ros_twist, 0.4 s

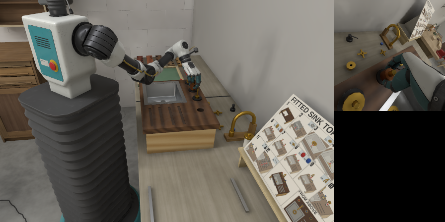R 541 -316 185, -1 0 -100, -35 -94 0, 28, tips 14 25 124, 24 68 126, 5 68 125, -10 42 56, -22 41 51. Base. Camera -581 -839 786, 72 45 -54, 53 -85 1

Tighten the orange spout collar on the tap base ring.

twist: {linear: {x: 0.001, y: 0.001, z: -0.002}, angular: {x: 0.01, y: 0.00, z: 0.47}}
gripper: {position: 0.033}
thumb: {thumb_x: -0.008, thumb_y: -0.062, thumb_z: 0.015}
index: {index_x: 0.005, index_y: 0.035, index_z: 0.007}
middle: {middle_x: 0.000, middle_y: 0.028, middle_z: 0.007}
ring: {ring_x: 0.000, ring_y: 0.000, ring_z: 0.000}
little: {little_x: 0.000, little_y: 0.000, little_z: 0.000}
cmd_vel: {linear: {x: 0.000, y: 0.000}, angular: {z: 0.000}}
